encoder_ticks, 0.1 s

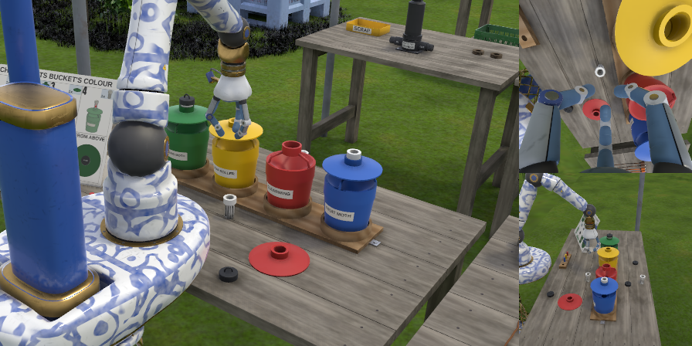R joints -31 23 -21 109 10 50 49, 478 102 232, 1 0 -100, 72 -69 1, 32, tips 0 -26 145, 20 12 145, -20 11 144. Torso joints 582. Base. Camera -744 -824 875, 74 51 -44, 58 -81 4
1690,2304,1804,3283,2166,2619,2603,32,0,-26,145,20,12,145,-20,11,144,582,0,0,2048

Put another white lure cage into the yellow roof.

1712,2336,1823,3348,2185,2530,2555,48,0,-32,147,27,16,147,-28,16,147,582,0,0,2048
